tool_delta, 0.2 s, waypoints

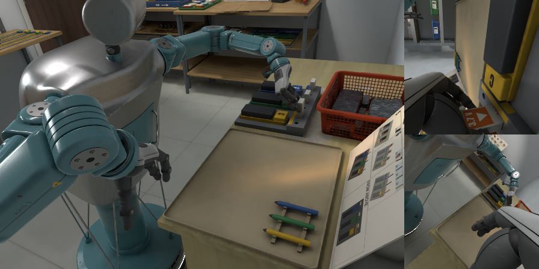R -132 365 389, -1 100 0, 33 0 95, 96, tips 15 -12 123, 21 106 124, 4 106 125. L 277 495 910, 62 71 -35, 47 2 88, 20, tips 16 -23 124, 16 -71 125, 6 -45 63. Base. Camera 1317, -5 54 84, 100 9 0

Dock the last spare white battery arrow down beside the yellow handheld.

R500500500t500500500i500500500 L504500504500500500486t501485497i502515497m500500500 B500500500
